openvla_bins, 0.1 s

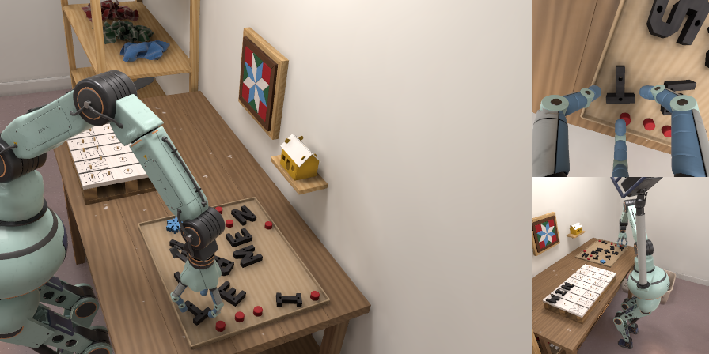R -163 312 1301, -10 80 59, 93 -14 34, 63, tips 0 -39 147, 34 20 147, -34 20 147. Base. Camera 1077, 9 -81 -58

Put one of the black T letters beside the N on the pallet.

128 129 128 128 128 128 113 128 128 128 128 128 128 128 128 128 128 128 128
